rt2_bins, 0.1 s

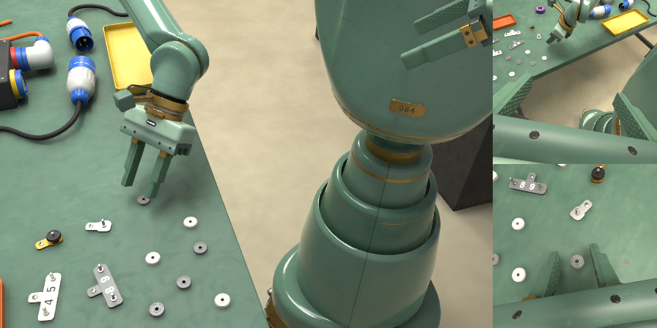R 410 -389 40, 59 -15 -79, -24 -97 1, 40. L 283 -14 306, 3 -79 -62, -99 7 -13, 110. Camera 918 -38 650, -69 -23 -69, -32 95 0

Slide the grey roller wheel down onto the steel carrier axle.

0 128 128 123 128 128 128 162 128 128 128 128 128 128 0
